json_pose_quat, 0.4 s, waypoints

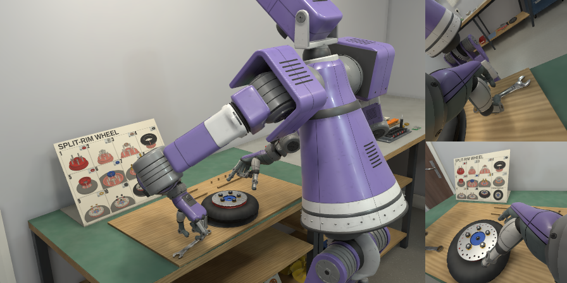R 356 -58 101, 0 64 -77, 100 0 0, 72, tips 15 -12 123, 15 105 124, 6 43 74, -10 40 66. L 295 230 31, 0 0 -100, 98 19 0, 12, tips 18 -28 107, 17 -66 108, 6 -44 74, -10 -41 66. Base. Camera -591 967 709, 69 -65 -31, -70 -71 -5
{"right": {"position": [0.356, -0.058, 0.101], "rotation": [0.241, -0.666, -0.665, -0.240], "gripper": 0.072, "thumb": [0.015, -0.012, 0.123], "index": [0.015, 0.105, 0.124], "middle": [0.006, 0.043, 0.074], "ring": [-0.010, 0.040, 0.066]}, "left": {"position": [0.295, 0.230, 0.031], "rotation": [0.001, 0.636, 0.771, -0.001], "gripper": 0.012, "thumb": [0.018, -0.028, 0.107], "index": [0.017, -0.066, 0.108], "middle": [0.006, -0.044, 0.074], "ring": [-0.010, -0.041, 0.066]}, "base": [0.000, 0.000, 0.000]}

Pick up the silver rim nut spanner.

{"right": {"position": [0.356, -0.057, 0.101], "rotation": [0.243, -0.664, -0.664, -0.242], "thumb": [0.015, -0.012, 0.122], "index": [0.015, 0.106, 0.123], "middle": [0.006, 0.043, 0.073], "ring": [-0.010, 0.040, 0.065]}, "left": {"position": [0.295, 0.230, 0.006], "rotation": [0.000, 0.633, 0.774, 0.000], "middle": [0.006, -0.044, 0.073]}}
